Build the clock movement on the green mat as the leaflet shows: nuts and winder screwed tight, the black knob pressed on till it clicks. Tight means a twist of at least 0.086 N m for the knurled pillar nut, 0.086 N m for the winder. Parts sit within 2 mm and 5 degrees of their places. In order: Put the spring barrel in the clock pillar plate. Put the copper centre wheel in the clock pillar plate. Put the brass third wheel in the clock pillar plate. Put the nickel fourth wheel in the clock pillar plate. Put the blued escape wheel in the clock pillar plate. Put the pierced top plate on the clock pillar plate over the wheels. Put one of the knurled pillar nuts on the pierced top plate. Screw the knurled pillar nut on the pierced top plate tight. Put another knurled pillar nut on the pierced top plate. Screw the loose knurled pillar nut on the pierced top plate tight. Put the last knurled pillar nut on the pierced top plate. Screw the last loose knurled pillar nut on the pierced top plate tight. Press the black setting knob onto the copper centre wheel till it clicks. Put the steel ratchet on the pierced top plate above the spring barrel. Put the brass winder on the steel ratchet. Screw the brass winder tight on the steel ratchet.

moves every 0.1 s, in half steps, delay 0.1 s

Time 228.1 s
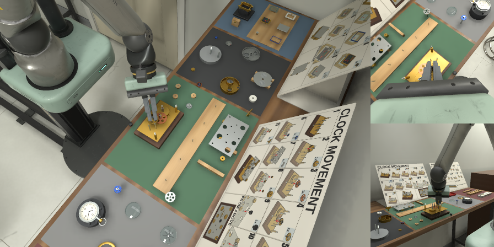C562 R475668342512580441402499479005e424543369

R500508500
hold
hold
R500500500500500500514
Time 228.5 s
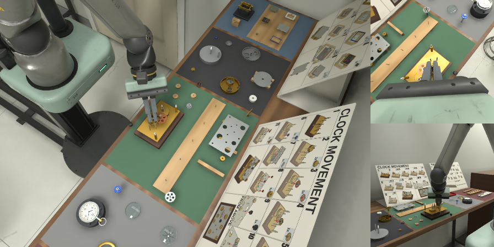C562 R475669342512580441402499479005e425544368

R500500500500500500505
hold
hold
hold
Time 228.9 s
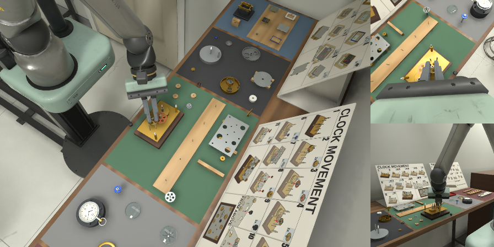C562 R475669342512580441402499479010e425544368

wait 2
R500484500
R501466498500500500512
R501446488498502499500
R507442469498504499500
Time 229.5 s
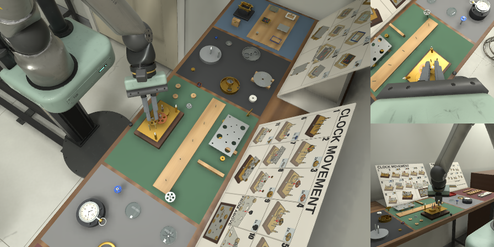C562 R475666342512580441402499479022e422542370

R518470434498508499500
R527506402496512499500
R531524388496514499500
R529526388496516499500
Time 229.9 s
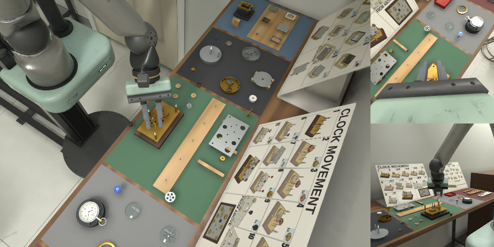C562 R479659329509579439401499485022e419541368

R529526388496514499500
R528524390494514498500
R525520403494512498500
R520520418496510499500e522538450
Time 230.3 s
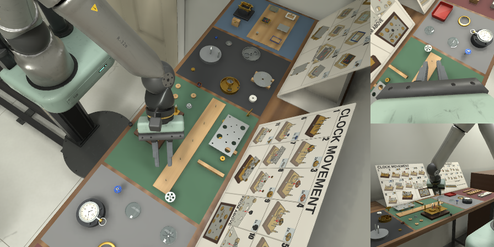C562 R485665304502577436400499496022e428550354

R512522447
R506524477498502499500
R504514495
R502506499
